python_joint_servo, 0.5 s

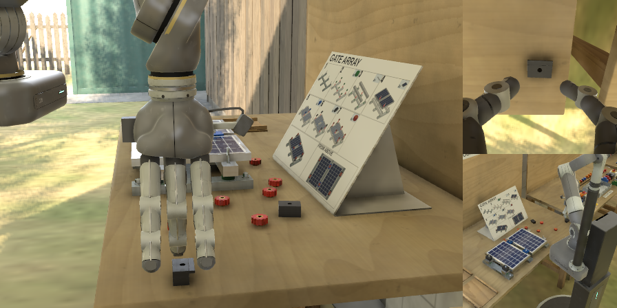R joints 19 45 -34 98 17 56 0, 471 -398 76, 0 1 -100, 13 -99 -1, 52, tips 0 -38 176, 30 124 158, 0 37 179, -30 125 157. Torso joints 803. Base. Camera 555 -1069 348, -2 97 -25, 100 1 -1
arm.servo_j([0.331, 0.779, -0.598, 1.702, 0.301, 0.984, -0.002])
arm.gripper.move(0.052)
arm.move_thumb(0.000, -0.038, 0.176)
arm.move_index(0.030, 0.124, 0.158)
arm.move_middle(0.000, 0.037, 0.179)
arm.move_ring(-0.030, 0.125, 0.157)
torso.move(0.803)
base.move(0.000, 0.000, 0.000)

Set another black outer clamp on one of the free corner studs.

arm.servo_j([0.354, 0.838, -0.561, 1.698, 0.353, 0.916, -0.010])
arm.move_thumb(0.000, -0.039, 0.176)
